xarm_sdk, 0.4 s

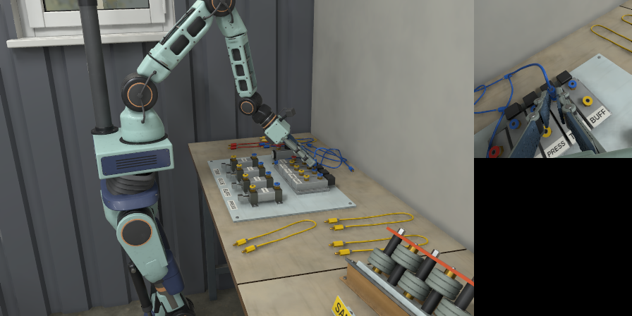R 572 -83 943, 62 -36 -70, -49 -87 1, 13. Base. Camera -121 -1340 1454, 31 89 -33, 94 -33 -3
arm.set_servo_cartesian([571.7, -82.7, 943.1, 179.3, -45.8, -28.8])
arm.set_gripper_position(82)
base.move(0.0, 0.0, 0.0)

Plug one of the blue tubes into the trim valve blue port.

arm.set_servo_cartesian([572.0, -82.5, 926.4, 179.7, -45.1, -29.1])
arm.set_gripper_position(0)
